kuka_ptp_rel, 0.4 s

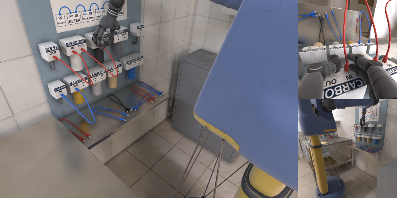R joints 95 22 -91 88 -67 2 66, 884 84 1219, 18 35 -92, -5 94 35, 4, tips 0 -16 176, 15 8 179, -15 14 177. Torso joints 896. Base. Camera -124 678 1644, 58 -58 -57, -69 -73 4

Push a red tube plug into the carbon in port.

PTP_REL {A1 -0.05, A2 -0.56, A3 -0.10, A4 -1.56, A5 0.03, A6 0.43, A7 -0.91}
GRIP(0.0)
SET_thumb({thumb_x 0.0, thumb_y 5.7, thumb_z -2.8})
SET_index({index_x 0.0, index_y -3.5, index_z -2.2})
SET_middle({middle_x 0.0, middle_y -4.0, middle_z -1.9})
